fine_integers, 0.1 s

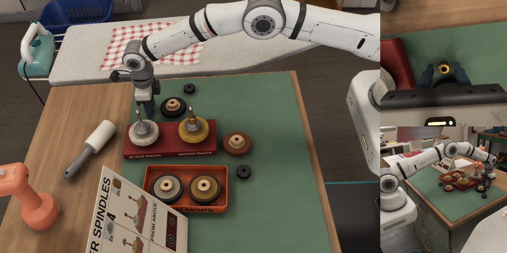R 789 -86 28, 0 -1 -100, 0 -100 1, 42. Base. Camera 542 739 903, 10 -64 -76, -99 -3 -10
78931,-8623,2763,31339,-28,55,4174,0,0,0

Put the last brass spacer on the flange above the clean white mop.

78953,-8622,2827,31339,-32,85,4174,-3,1,-1
